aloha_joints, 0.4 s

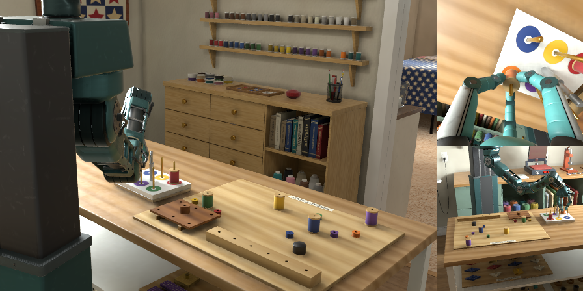R joints -23 52 72 24 -86 147, 613 283 906, 7 4 -100, -47 -88 -7, 25, tips 0 -18 152, 19 11 152, -19 11 152. Torso joints 566. Base. Camera -633 -582 1404, 88 39 -27, 42 -91 2
[-0.410, 0.902, 1.251, 0.422, -1.494, 2.570, 0.17, 0.000, -0.018, 0.152, 0.019, 0.011, 0.152, -0.019, 0.011, 0.152, 0.566, 0.000, 0.000, 0.000]

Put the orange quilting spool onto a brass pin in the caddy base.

[-0.409, 0.905, 1.246, 0.427, -1.496, 2.564, 0.22, 0.000, -0.024, 0.153, 0.023, 0.013, 0.152, -0.023, 0.013, 0.153, 0.566, 0.000, 0.000, 0.000]
